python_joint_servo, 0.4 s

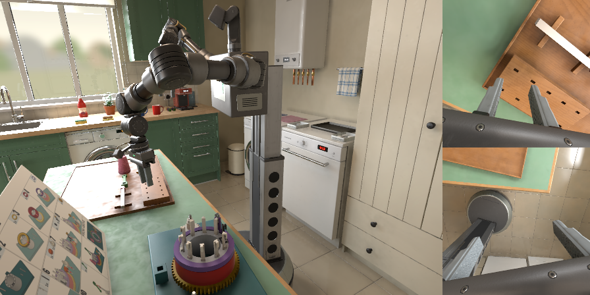R joints -38 146 61 137 -61 31 160, 372 -228 346, 0 0 -100, 50 -87 0, 110. L joints 99 36 -123 99 -67 5 -2, 505 314 91, -7 5 -100, 44 -89 -8, 41. Torso joints 845. Base. Camera 451 1207 482, -24 -92 -31, -96 27 -4
right.servo_j([-0.656, 2.549, 1.064, 2.388, -1.062, 0.541, 2.788])
right.gripper.move(0.110)
left.servo_j([1.726, 0.621, -2.140, 1.730, -1.162, 0.088, -0.027])
left.gripper.move(0.041)
torso.move(0.845)
base.move(0.000, 0.000, 0.000)

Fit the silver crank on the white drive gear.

right.servo_j([-0.655, 2.548, 1.064, 2.387, -1.062, 0.542, 2.787])
left.servo_j([1.718, 0.586, -2.136, 1.714, -1.135, 0.088, -0.114])
